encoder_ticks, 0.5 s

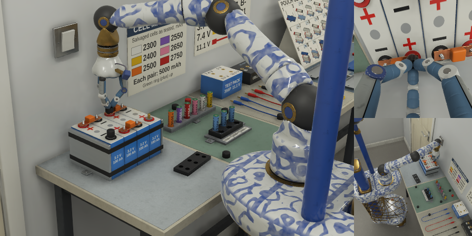R joints 19 60 57 63 -48 79 -19, 647 70 154, 1 0 -100, 65 76 0, 4, tips 0 -10 146, 9 4 146, -9 5 146. Torso joints 579. Base. Camera -502 1179 853, 57 -70 -43, -77 -63 2
2265,2732,2699,2759,1503,2947,1835,4,0,-10,146,9,4,146,-9,5,146,579,0,0,2048

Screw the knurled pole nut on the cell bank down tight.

2228,2695,2590,2760,1597,2907,2520,9,0,-13,148,10,7,147,-10,5,147,579,0,0,2048
